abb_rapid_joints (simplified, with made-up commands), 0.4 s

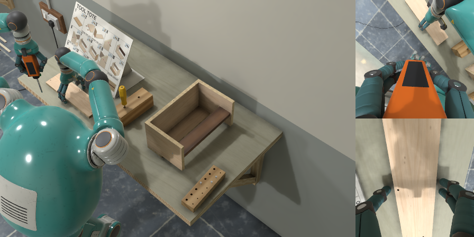R joints 127 -11 -99 37 -64 76 86, 432 252 20, -1 0 -100, -96 27 1, 100, tips 0 -59 146, 12 58 146, -12 59 147. L joints 153 96 -75 131 -36 106 17, 247 235 336, -1 -1 -100, 50 -87 0, 35, tips 0 26 144, 12 -26 146, -12 -26 146. Torso joints 416. Base. Camera -685 -941 1605, 57 32 -76, 46 -88 -3
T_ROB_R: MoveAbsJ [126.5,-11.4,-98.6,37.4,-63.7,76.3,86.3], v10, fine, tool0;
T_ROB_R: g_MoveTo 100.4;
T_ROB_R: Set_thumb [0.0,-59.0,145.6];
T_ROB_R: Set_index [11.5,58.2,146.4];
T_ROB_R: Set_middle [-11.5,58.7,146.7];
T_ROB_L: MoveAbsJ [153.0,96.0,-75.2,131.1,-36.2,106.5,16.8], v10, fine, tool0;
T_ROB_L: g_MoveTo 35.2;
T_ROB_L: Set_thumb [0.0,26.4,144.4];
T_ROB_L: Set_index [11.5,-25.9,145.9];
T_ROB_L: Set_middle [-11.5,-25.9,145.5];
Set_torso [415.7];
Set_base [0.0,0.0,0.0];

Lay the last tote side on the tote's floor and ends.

T_ROB_R: MoveAbsJ [126.6,-11.0,-98.9,38.5,-64.0,75.4,87.5], v20, fine, tool0;
T_ROB_R: g_MoveTo 96.5;
T_ROB_R: Set_thumb [0.0,-54.7,145.6];
T_ROB_R: Set_index [11.5,53.9,146.4];
T_ROB_R: Set_middle [-11.5,54.7,146.7];
T_ROB_L: MoveAbsJ [153.1,95.9,-75.2,131.0,-36.1,106.6,16.8], v10, fine, tool0;
T_ROB_L: g_MoveTo 19.9;
T_ROB_L: Set_thumb [0.0,-9.8,127.3];
T_ROB_L: Set_index [11.5,1.2,136.7];
T_ROB_L: Set_middle [-11.5,4.1,133.9];
Set_base [0.1,-0.1,0.0];
